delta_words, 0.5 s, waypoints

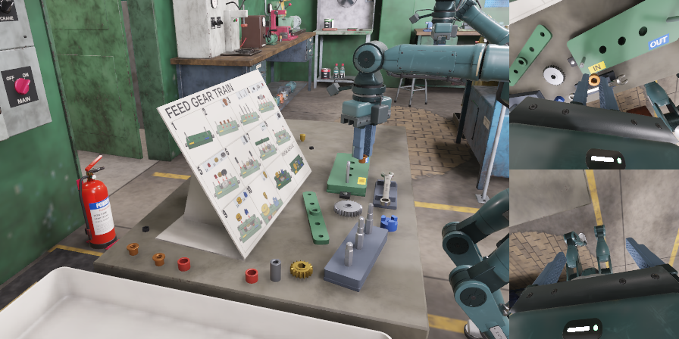R 586 191 1317, 0 100 0, 31 0 95, 110. L 239 318 840, 0 100 0, 81 0 58, 20. Base. Camera 1274, -1 39 92, 100 2 0

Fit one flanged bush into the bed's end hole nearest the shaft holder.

R right 0 L left 19 down 37 away 41 cw 10 close 20 B500500500
